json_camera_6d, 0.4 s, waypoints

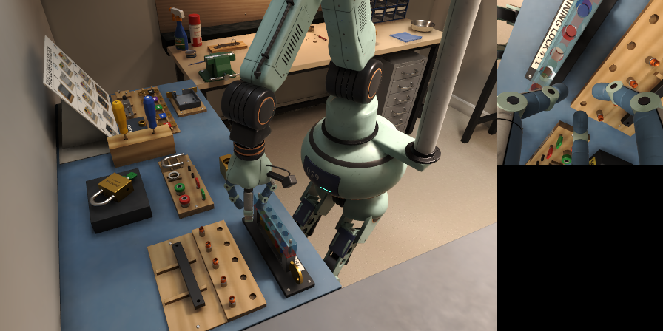R 2 92 782, 1 79 62, -89 29 -36, 31, tips 0 -23 147, 20 12 147, -20 12 147. Base. Camera 684, -1 -78 -62
{"arm": {"position": [0.002, 0.092, 0.782], "rotation": [0.458, 0.544, -0.703, -0.889, 0.288, -0.356], "gripper": 0.031, "thumb": [0.000, -0.023, 0.147], "index": [0.020, 0.012, 0.147], "middle": [-0.020, 0.012, 0.147]}, "base": [0.000, 0.000, 0.000]}

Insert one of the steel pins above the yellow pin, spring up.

{"arm": {"position": [-0.078, 0.101, 0.807], "rotation": [0.559, 0.511, -0.653, -0.829, 0.347, -0.438], "gripper": 0.020, "thumb": [0.000, -0.020, 0.146], "index": [0.016, 0.010, 0.145], "middle": [-0.016, 0.009, 0.145]}, "base": [0.000, 0.000, 0.000]}
